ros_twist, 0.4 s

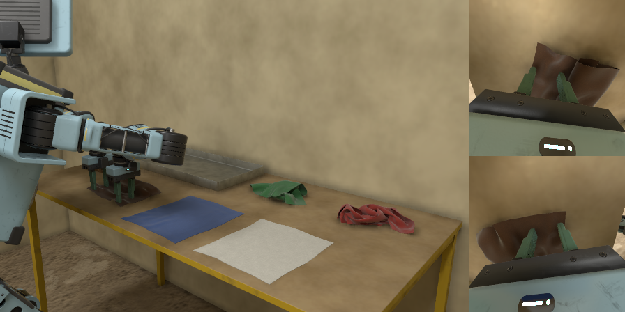R 401 -101 819, 0 0 -100, -100 -1 0, 43. L 416 80 819, 0 -1 -100, 100 1 0, 42. Base. Camera -471 -1357 1366, 73 63 -26, 65 -76 1

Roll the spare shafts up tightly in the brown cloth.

right_twist: {linear: {x: -0.003, y: 0.000, z: -0.017}, angular: {x: 0.00, y: 0.00, z: 0.00}}
right_gripper: {position: 0.043}
left_twist: {linear: {x: 0.000, y: 0.000, z: -0.016}, angular: {x: 0.00, y: 0.00, z: 0.00}}
left_gripper: {position: 0.042}
cmd_vel: {linear: {x: 0.000, y: 0.000}, angular: {z: 0.000}}
